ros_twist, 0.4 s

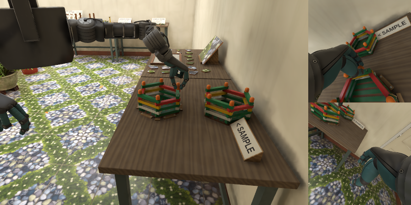R 564 -64 953, 0 0 -100, 51 86 0, 61, tips 15 9 125, 23 84 125, 7 84 125, -10 40 66. L 483 551 937, 0 0 -100, -28 -96 1, 9, tips 16 -34 124, 23 -58 125, 6 -59 126, -10 -42 56. Base. Camera 1148 126 1280, -80 37 -48, 42 91 -1

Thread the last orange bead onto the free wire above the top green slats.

right_twist: {linear: {x: 0.000, y: 0.000, z: 0.000}, angular: {x: 0.00, y: 0.00, z: 0.00}}
right_gripper: {position: 0.060}
right_thumb: {thumb_x: 0.000, thumb_y: 0.000, thumb_z: 0.000}
right_index: {index_x: 0.000, index_y: 0.000, index_z: 0.000}
right_middle: {middle_x: 0.000, middle_y: 0.000, middle_z: 0.000}
right_ring: {ring_x: 0.000, ring_y: 0.000, ring_z: 0.000}
left_twist: {linear: {x: 0.015, y: -0.010, z: -0.026}, angular: {x: 0.00, y: 0.00, z: 0.00}}
left_gripper: {position: 0.000}
left_thumb: {thumb_x: -0.002, thumb_y: 0.002, thumb_z: 0.000}
left_index: {index_x: 0.000, index_y: 0.000, index_z: 0.000}
left_middle: {middle_x: 0.001, middle_y: 0.001, middle_z: -0.002}
left_ring: {ring_x: 0.000, ring_y: 0.000, ring_z: 0.000}
cmd_vel: {linear: {x: 0.000, y: 0.000}, angular: {z: 0.000}}
